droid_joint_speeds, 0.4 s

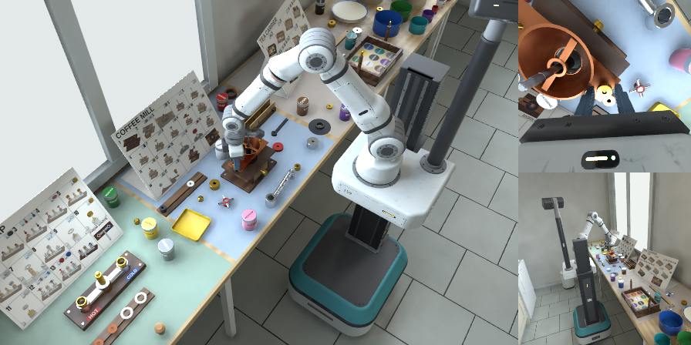R joints 61 33 112 0 34 164, 300 -429 121, 0 0 -100, 71 71 0, 34. Torso joints 595. Base. Camera 1116 265 1410, -50 -36 -78, -59 81 0

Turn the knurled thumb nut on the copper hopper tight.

[0.00, 0.00, 0.00, 0.00, 0.00, -0.08, 0.72, 0.000, 0.000, 0.000, 0.000]
